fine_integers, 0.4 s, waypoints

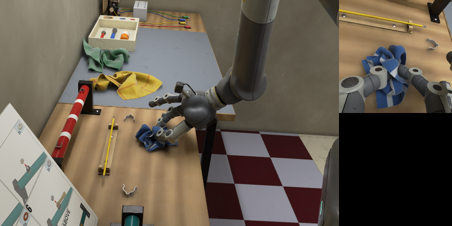R 576 -266 35, 73 16 -67, 39 -90 21, 1, tips 0 -14 176, 30 94 176, 0 11 178, -30 95 177. Base. Camera 235 560 586, 31 -82 -48, -91 -40 9
57552,-26556,3502,27556,7032,12652,126,0,-1376,17604,3034,9423,17646,0,1080,17797,-3034,9452,17675,0,0,0

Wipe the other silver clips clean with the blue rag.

55754,-25782,3636,27526,7005,12689,0,0,-571,17305,3034,9470,17648,0,-20,17297,-3034,9445,17680,-9,0,-1
